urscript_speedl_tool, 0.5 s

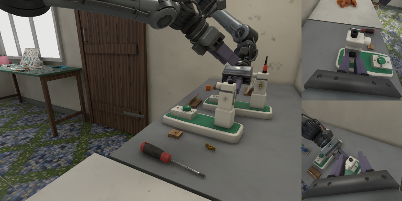R 241 59 558, 77 63 6, 10 -2 -99, 41. L 280 188 605, -48 62 -62, -79 0 61, 18. Base. Camera 1127, -1 32 95, 100 2 0

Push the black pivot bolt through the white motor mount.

speedl(in_tool([-0.085, 0.050, 0.008, 0.00, -0.46, 0.07]), a=5) # right
rq_move(151) # right
speedl(in_tool([0.000, 0.000, 0.000, 0.00, 0.00, 0.00]), a=5) # left
rq_move(230) # left
set_base([0.000, 0.000, 0.000])
